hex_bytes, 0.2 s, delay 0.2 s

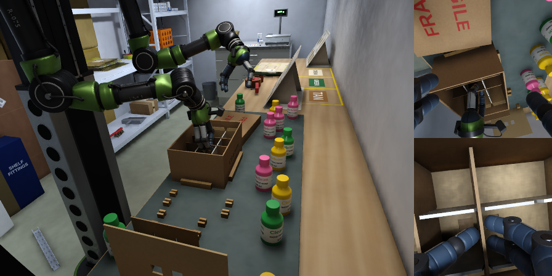R -22 414 756, 16 97 -19, -36 -12 -93, 6, tips 0 -13 144, 12 10 146, -12 10 146. L 93 266 954, -15 84 -52, 78 -23 -58, 91, tips 0 55 146, 12 -54 146, -12 -54 146. Base. Camera 496, -3 45 89, 100 7 0

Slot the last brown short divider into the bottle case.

8408286E1800800800E428007E980280080F80280080C80C800800800800800800467800800800800800800800800800800800800
